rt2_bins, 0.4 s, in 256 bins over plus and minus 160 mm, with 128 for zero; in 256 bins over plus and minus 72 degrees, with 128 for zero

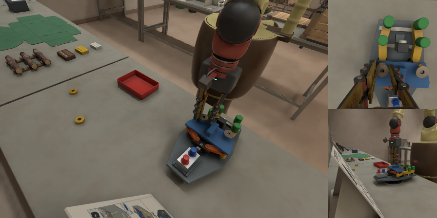R 530 122 119, 0 0 -100, 0 100 0, 28. Base. Camera 927 226 504, -60 -39 -70, -61 79 8

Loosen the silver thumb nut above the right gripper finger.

0 128 128 128 128 128 129 172 128 128 128
